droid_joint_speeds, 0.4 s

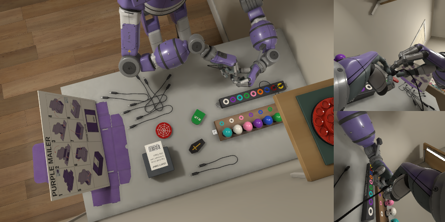R joints 54 29 -64 126 -1 -58 18, 452 54 157, 60 7 -80, 44 80 41, 13, tips 15 27 125, 15 66 126, 6 43 74, -10 40 66. L joints 43 28 -26 73 127 -66 -35, 465 54 127, -37 -89 -27, -81 45 -38, 0, tips 20 -35 107, 21 -55 108, 6 -45 63, -10 -43 56. Torso joints 467. Base. Camera 680 -398 1181, -20 12 -97, 47 88 1

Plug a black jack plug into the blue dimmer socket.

[-0.03, -0.04, -0.02, -0.05, -0.06, 0.01, 0.01, 0.87, 0.000, 0.000, 0.000, 0.000, 0.000, 0.000, 0.000, 0.000, 0.000, 0.000, 0.000, 0.000, 0.00, 0.00, 0.00, 0.00, 0.00, 0.00, 0.00, 1.00, 0.000, 0.000, 0.000, 0.000, 0.000, 0.000, 0.000, 0.000, 0.000, 0.000, 0.000, 0.000, 0.000, 0.000, 0.000, 0.000]
